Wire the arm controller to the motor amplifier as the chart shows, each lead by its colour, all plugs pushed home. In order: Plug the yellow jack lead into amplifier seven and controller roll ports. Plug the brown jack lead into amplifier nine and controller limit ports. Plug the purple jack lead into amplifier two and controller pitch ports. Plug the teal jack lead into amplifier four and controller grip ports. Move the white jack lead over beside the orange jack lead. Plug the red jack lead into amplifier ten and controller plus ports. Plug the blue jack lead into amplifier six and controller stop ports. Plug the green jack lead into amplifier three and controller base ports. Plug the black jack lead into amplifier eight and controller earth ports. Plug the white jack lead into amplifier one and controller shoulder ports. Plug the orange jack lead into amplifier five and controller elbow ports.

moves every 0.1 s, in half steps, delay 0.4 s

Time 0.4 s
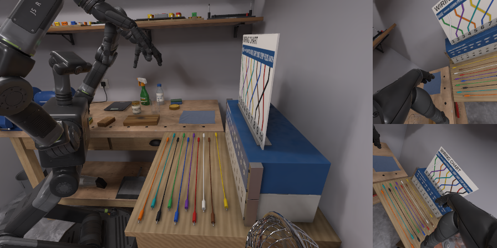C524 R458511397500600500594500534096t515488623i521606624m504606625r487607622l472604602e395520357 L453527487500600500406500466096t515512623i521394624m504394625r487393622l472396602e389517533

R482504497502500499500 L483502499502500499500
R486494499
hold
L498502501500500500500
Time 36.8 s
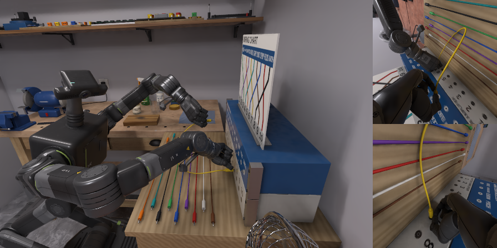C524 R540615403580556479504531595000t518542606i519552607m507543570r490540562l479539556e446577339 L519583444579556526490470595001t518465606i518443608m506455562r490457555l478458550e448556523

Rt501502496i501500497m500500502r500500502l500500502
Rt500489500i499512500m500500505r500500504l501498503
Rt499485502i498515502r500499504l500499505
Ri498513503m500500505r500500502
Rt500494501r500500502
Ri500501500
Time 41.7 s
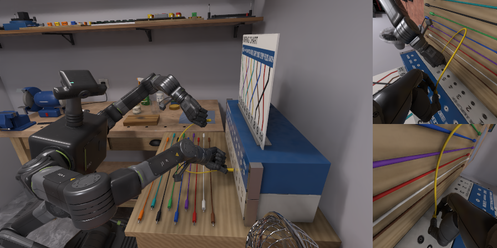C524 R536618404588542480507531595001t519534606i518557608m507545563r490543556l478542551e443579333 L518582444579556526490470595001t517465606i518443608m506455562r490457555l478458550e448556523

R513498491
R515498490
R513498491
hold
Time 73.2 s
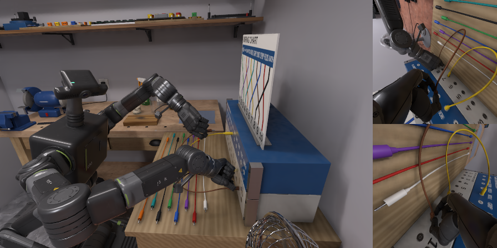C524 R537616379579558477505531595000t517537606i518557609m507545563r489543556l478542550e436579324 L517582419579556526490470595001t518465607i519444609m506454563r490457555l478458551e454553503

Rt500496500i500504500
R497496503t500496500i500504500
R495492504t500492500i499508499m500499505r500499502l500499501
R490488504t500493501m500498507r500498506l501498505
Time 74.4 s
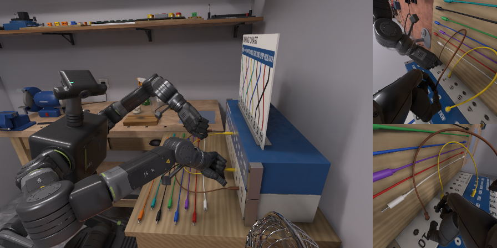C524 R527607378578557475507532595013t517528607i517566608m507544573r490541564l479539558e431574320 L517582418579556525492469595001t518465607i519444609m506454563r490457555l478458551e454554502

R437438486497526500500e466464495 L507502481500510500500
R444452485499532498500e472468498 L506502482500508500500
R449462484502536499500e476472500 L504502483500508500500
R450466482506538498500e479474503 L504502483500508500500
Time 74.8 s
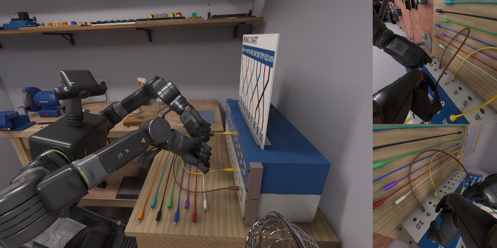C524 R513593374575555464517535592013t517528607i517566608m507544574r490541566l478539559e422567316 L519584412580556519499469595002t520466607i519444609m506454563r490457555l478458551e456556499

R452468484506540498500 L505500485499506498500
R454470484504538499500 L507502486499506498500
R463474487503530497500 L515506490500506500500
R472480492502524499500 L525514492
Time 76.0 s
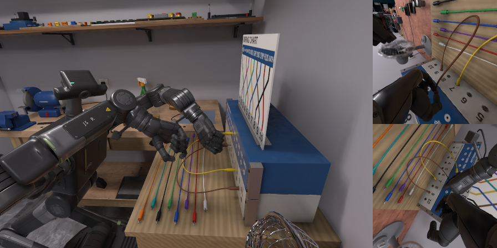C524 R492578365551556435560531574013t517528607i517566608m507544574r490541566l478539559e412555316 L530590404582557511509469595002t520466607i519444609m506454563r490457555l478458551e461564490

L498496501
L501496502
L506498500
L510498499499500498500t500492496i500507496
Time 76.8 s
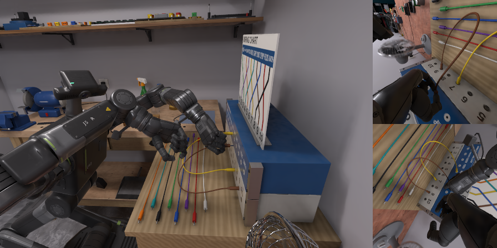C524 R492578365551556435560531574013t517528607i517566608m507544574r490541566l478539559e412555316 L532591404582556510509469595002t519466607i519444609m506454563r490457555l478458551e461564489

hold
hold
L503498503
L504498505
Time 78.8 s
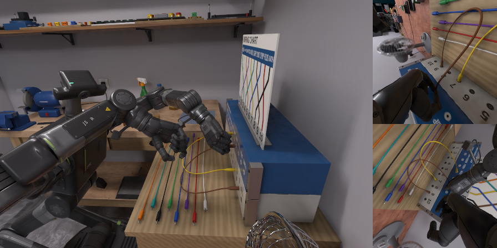C524 R492578365551556435560531574013t517528607i517566608m507544574r490541566l478539559e412555316 L536591403582556510509470595001t519465607i518443608m506454563r490457556l478458551e462567487

hold
hold
L512498508
L515498508
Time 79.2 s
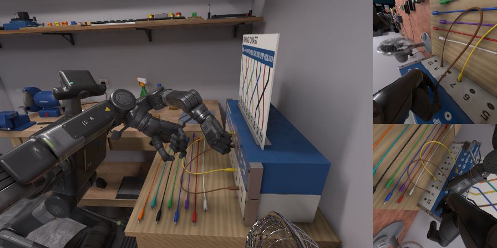C524 R492578365551556435560531574013t517528607i517566608m507544574r490541566l478539559e412555316 L537591403582556509509470595001t520465606i518443608m506454563r490457556l478458551e462567486

hold
hold
hold
L512502508
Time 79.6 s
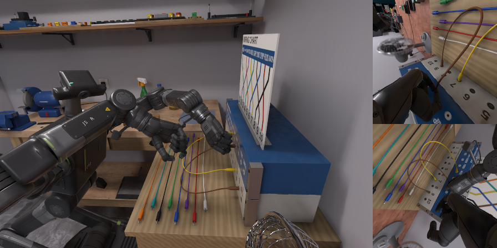C524 R492578365551556435560531574013t517528607i517566608m507544574r490541566l478539559e412555316 L537591403582556509510470595001t520465606i518443608m506454563r490457556l478458551e462567486

Lt500479487r500500499
L515500508
L517500507
L517500507
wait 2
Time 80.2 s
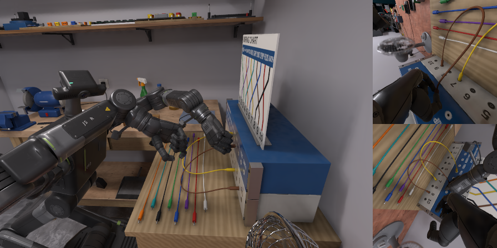C524 R492578365551556435560531574013t517528607i517566608m507544574r490541566l478539559e412555316 L537590403582556509510470595001t520465606i518443608m506454563r490457556l478459551e462567486

L512500508
L514500507
hold
Lt500479487i505521485
L508502509
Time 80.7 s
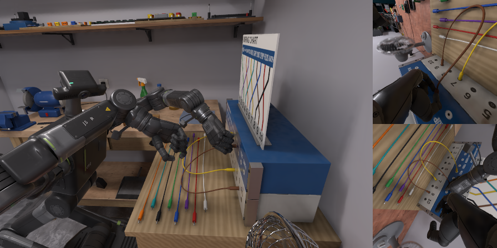C524 R492578365551556435560531574013t517528607i517566608m507544574r490541566l478539559e412555316 L538590403582556509509470595001t520465606i518443608m506454563r490457556l478459551e462567485

L504500507
L497498505
L491496502
hold
R496496501500500500500 L493496501t501481488i505520485
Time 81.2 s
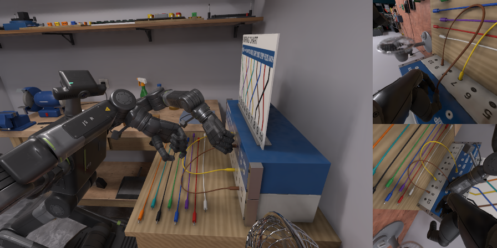C524 R492578365551556435560531574013t517528607i517566608m507544574r490541566l478539559e412555316 L538590403582556509509470595000t519464606i518443608m506454563r490457556l478459551e462567485

R496496501 Lt501481487i505521484
Lt501480486i505521483
hold
L493496501t501489494i503512493
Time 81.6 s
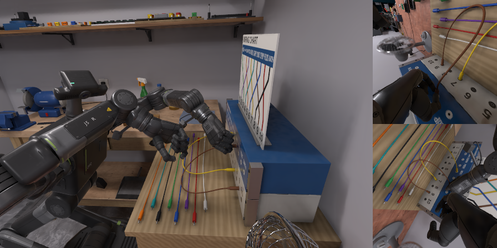C524 R493578365551556435560531574013t517528607i517566608m507544574r490541566l478539559e412555316 L538590403582556510509470595000t518464607i518443609m506454563r490457556l478459551e462567485

L493494501t501500500i500501500
L491494502t500501500i499499500
Lt500502500i499498500
L494496502t500503500i499497500
L496496501t500507500i499493499m500501504r500502504l500501503
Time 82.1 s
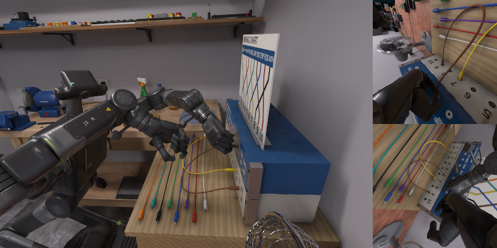C524 R492578365551556435560531574013t517528607i517566608m507544574r490541566l478539559e412555316 L538590403583556510509470595000t518464607i519443609m506454563r490457556l478459551e462567485

L496494501t500508501i499492499m500502507
L491492502t500505501m500502507r500502507l501502506
L481484506t500502499i500497499m500500506
L466474513502498499500t500500499m500500504l501500503e492476515
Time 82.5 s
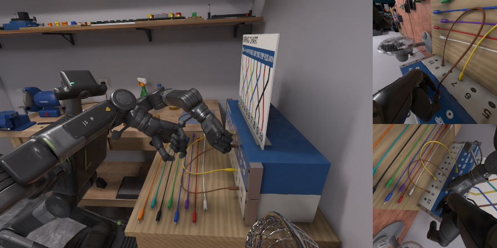C524 R492578365551556435560531574013t517528607i517566608m507544574r490541566l478539559e412555316 L537589403583556510509470595003t518466607i518442610m506454563r490457556l478459551e462566486

L453466528503496500500m500500503r500500502l500500502e484464533
L443464550503490500500r500500502l500500502
L437470571506486500500m500500501r500500502
L435466583507484499500
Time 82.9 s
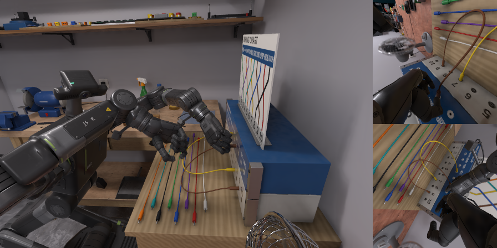C524 R492578365551556435560531574013t517528607i517566608m507544574r490541566l478539559e412555316 L536588403582556510509470595012t518472607i517434608m506457571r490459562l478461556e462565487

L434472589507480502500
R497498503 L443480590504476502500e469468562
L457488588500470500500e468472557
L473496587497466497500
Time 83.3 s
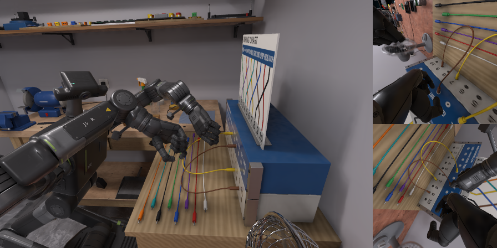C524 R492578365551556435560531574013t517528607i517566608m507544574r490541566l478539559e412555316 L525582412582555516503467594012t518472606i518434608m506457574r490459565l478461559e458558496

L483502587495462497500
L488502584492460497500
L488502584492458497500
L488504584492458497500e478492535
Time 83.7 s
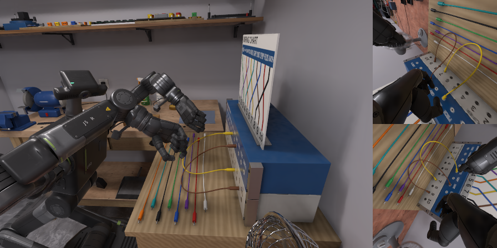C524 R492577365551556435560531574013t517528607i517566608m507544574r490541566l478539559e412555316 L514578429579554530489465593012t518472606i518434608m506457574r490459565l478461559e451551510

L488504587492458497500
L488502587493460495500
L490504586493460495500
L491504584492460497500
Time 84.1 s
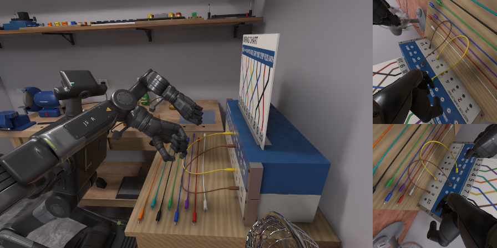C524 R492578365551556435560531574013t517528607i517566608m507544574r490541566l478539559e412555316 L511579447570554547463470588012t518472606i518434608m506457574r490459565l478461559e446550519

L490504583492460497500e479502531
R498498501500502500500 L489504581493460495500e481502527
R498506504500508497500 L491510572493462495500e487504522
R502518506503516495500 L495518558495468494500e495508515
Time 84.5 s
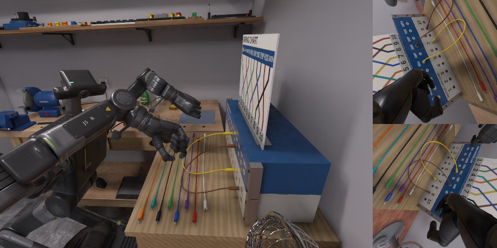C524 R492578366551556435560531574013t517528607i517566608m507544574r490541566l478539559e412555316 L508580464556555562439476576012t518472606i518434608m506457574r490459565l478461559e442550527

R505532509503526492500 L497528540496474495500
R506540510505534490500 L498536525499478496500
R506544510505538488500 L500540516499482496500
R506546510505538488500e537488537 L501540513498482494500
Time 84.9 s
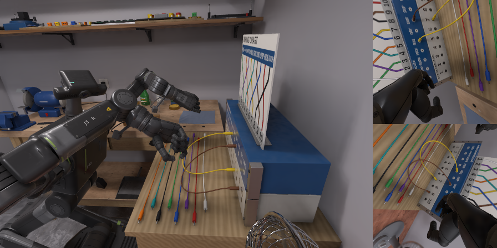C524 R492578366550556434562530572013t517528607i517566608m507544574r490541566l478539559e412555317 L506582481540558572420482558012t518472606i518434608m506457574r490459565l478461559e438551533

R506548510505540488500 L501540513498482494500
R508546512506540489500 L499540514498484494500
R509546511506540489500 L500542516498484494500
R508546509505540488500 L500540516498482494500e512508492
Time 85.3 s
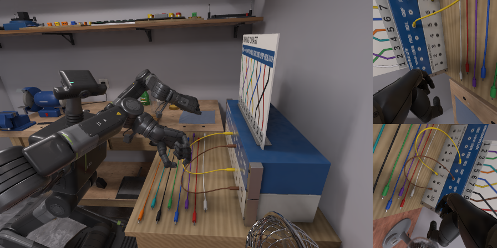C524 R493586367539555426578524558013t517528607i517566608m507544574r490541566l478539559e418553321 L505589487530558576412486545012t518472606i518434608m506457574r490459565l478461559e439553533

R506544510505538488500 L499540514499482496500e515510490
R507542508505536488500 L499536511499484496500e516514491
R505536506505530490500 L499532511499486496500e515516495
R504526505502522493500 L501522507497490497500e509510498
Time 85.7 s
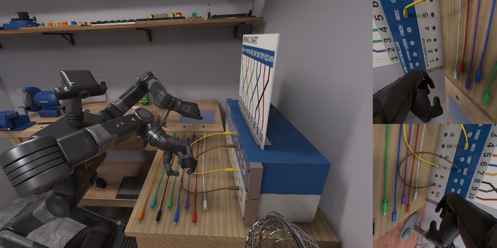C524 R495596369521556420592515535013t517528607i517566608m507544574r490541566l478539559e427552330 L505597490523558578407491534012t518472606i518434608m506457574r490459565l478461559e442556533

R500514503502514496500 L498512504
L496504501500498500500
hold
hold
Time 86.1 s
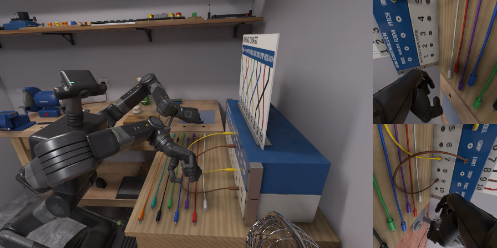C524 R496605370506558419599507512013t517528607i517566608m507544574r490541566l478539559e435554338 L506605493516559579403494524012t518472606i518434608m506457574r490459565l478461559e445558531

L499498498
hold
hold
R499498498 L499496498
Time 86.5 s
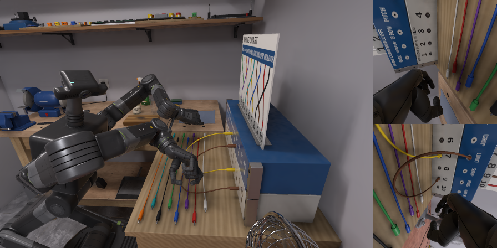C524 R496607371502559419600505506013t517528607i517566608m507544574r490541566l478539559e437555340 L505607493514559579402495521012t518472606i518434608m506457574r490459565l478461559e445559531

R497498497 L499496496
hold
hold
hold
R500510500500504500500 L498512501500496497500
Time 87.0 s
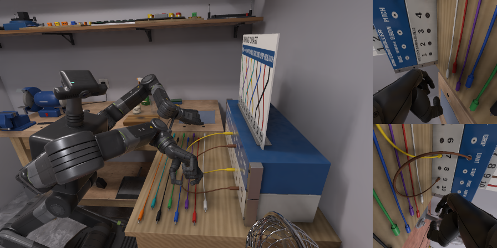C524 R496607371502559419600505506013t517528607i517566608m507544574r490541566l478539559e437555340 L506607493514559579402495521012t518472606i518434608m506457574r490459565l478461559e445559531

R500526500500508497500 L498526501499492496500
R500548500500512494500 L497548500499488496500
R499560498499514493500e527526519 L497560500499484493500
R499562498499514493500e526526517 L496560501500484494500
R499552498500510494500 L497550500500488494500
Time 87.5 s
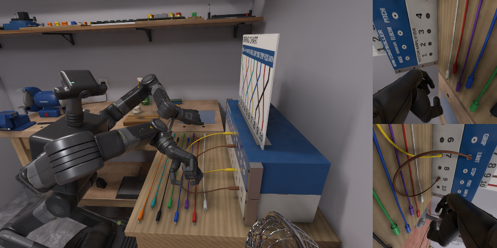C524 R496607371501559419600505505013t517528607i517566608m507544574r490541566l478539559e437555340 L506607493514559580402495520012t518472606i518434608m506457574r490459565l478461559e446559531

R497538500500506497500 L497538500e515516487
R497528500 L497528500e509510492
R497520500 L497518500
R497514500 L497516500
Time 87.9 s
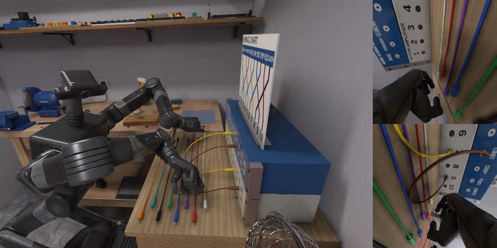C524 R496618370497559419600501497013t517528607i517566608m507544574r490541566l478539559e442560343 L505619493508559580401499511012t518472606i518434608m506457574r490459565l478461559e451564527

R500506500
hold
Ri500499500
Li500501500
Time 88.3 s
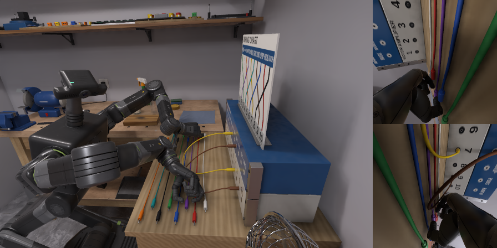C524 R496625370495559419600500494013t517528607i517566608m507544574r490541566l478539559e445564345 L505625493507559581400500508012t518472606i518434608m506457574r490459565l478461559e453567526

Rt501501500 L500502500
R497504500
hold
Lt502500501
